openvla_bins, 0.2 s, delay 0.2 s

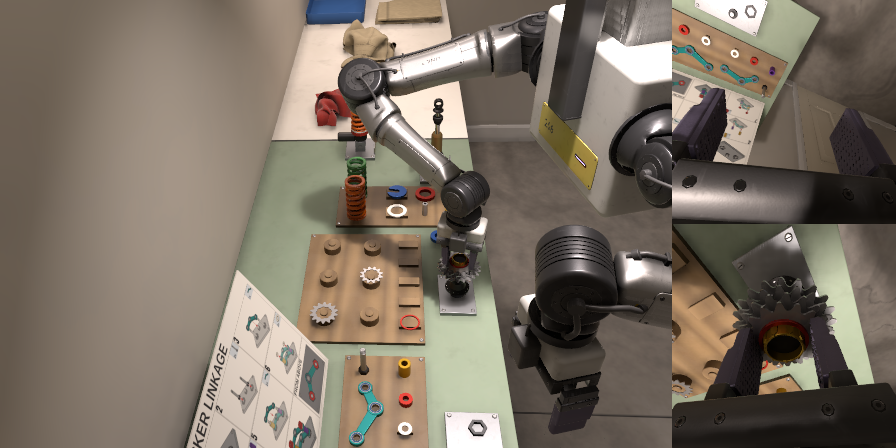R 267 73 1333, 6 76 64, 93 18 -31, 45. L 241 181 706, 6 76 64, 19 62 -76, 94. Base. Camera 1040, -6 -76 -64

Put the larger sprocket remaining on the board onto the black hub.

128 124 125 128 128 128 195 128 128 128 128 128 128 255 128 128 128
